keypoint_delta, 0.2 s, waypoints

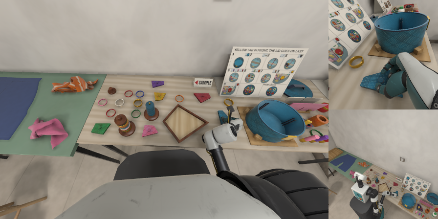R 368 573 291, 4 72 69, 100 0 -6, 15, tips 15 26 124, 16 68 125, 6 43 74, -10 41 66, -21 39 59. Base. Head -4 56. Camera 610, 0 85 52, 100 0 0

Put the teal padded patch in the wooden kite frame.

R502509503502501499493501500t499498500i499501500m500500501r500500501l500500501
